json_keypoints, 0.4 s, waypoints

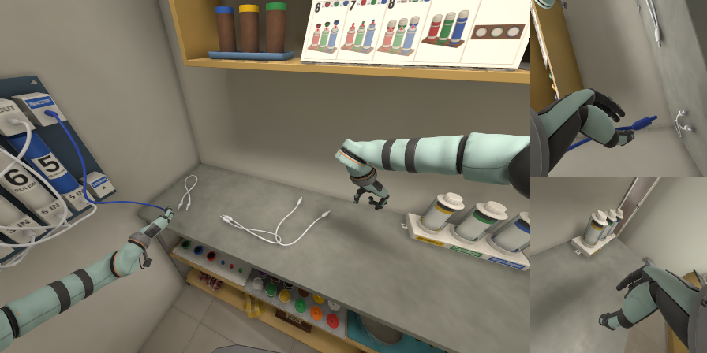R 528 -253 1094, 13 1 -99, -29 -96 -5, 32, tips 13 9 105, 13 70 105, 6 37 62. L 487 464 977, 86 43 -28, -51 73 -44, 26, tips 13 -20 104, 18 -58 105, 3 -59 105. Base. Head 8 36. Camera 94 14 1508, 79 11 -61, 14 -99 0
{"right": {"points": [512.4, -254.5, 1213.0, 535.5, -227.8, 1095.4, 520.6, -277.8, 1092.7], "thumb": [12.6, 8.6, 104.6], "index": [12.9, 70.0, 105.3], "middle": [5.6, 36.9, 62.0]}, "left": {"points": [384.5, 412.2, 1011.2, 475.7, 480.6, 967.1, 499.3, 446.9, 987.5], "thumb": [13.1, -20.1, 104.3], "index": [17.8, -58.4, 105.2], "middle": [3.4, -58.7, 105.2]}, "base": [0.0, 0.0, 0.000], "head": [0.139, 0.627]}

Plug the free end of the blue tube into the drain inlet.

{"right": {"points": [512.5, -254.3, 1213.1, 535.6, -227.3, 1095.5, 520.6, -277.8, 1092.7], "thumb": [12.7, 7.9, 104.5], "index": [12.6, 70.7, 105.3], "middle": [5.6, 36.9, 62.1]}, "left": {"points": [389.2, 414.9, 1009.7, 480.0, 483.5, 965.3, 503.8, 449.9, 985.6], "thumb": [13.4, -19.6, 104.3], "index": [17.5, -58.9, 105.4], "middle": [3.5, -59.6, 105.3]}, "base": [0.1, 0.1, 0.000]}
